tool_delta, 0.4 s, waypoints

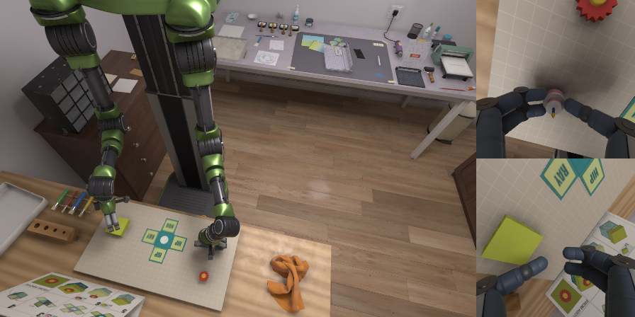R -518 1026 397, 6 85 -52, 50 -48 -72, 20, tips 0 -19 130, 12 18 130, -12 18 131. L -112 1106 339, 0 100 0, -100 0 -3, 21, tips 0 19 129, 12 -20 130, -12 -19 130. Base. Camera 1940, 0 81 59, 100 0 0

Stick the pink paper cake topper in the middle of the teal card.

R500500501500500470501t500500500i500499499m500500500 L498509486500500500485t500496498i500504498m500503499 B500500500
